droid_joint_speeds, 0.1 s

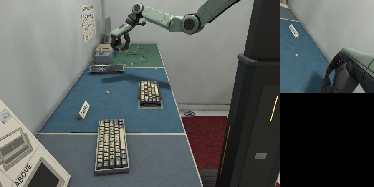R joints -55 41 64 32 -81 -57, 390 637 193, 2 5 -100, -38 93 4, 3, tips 22 39 129, 24 69 132, 8 54 76, -13 52 67. Torso joints 780. Base. Camera -941 527 505, 91 -1 -41, -1 -100 0

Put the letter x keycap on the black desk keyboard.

[-0.07, -0.63, 0.89, -0.13, 0.36, 0.46, 1.00, 0.000, 0.000, 0.000, 0.000, 0.000, 0.000, 0.000, 0.000, 0.000, 0.000, 0.000, 0.000, 0.000, 0.000, 0.000, 0.00]
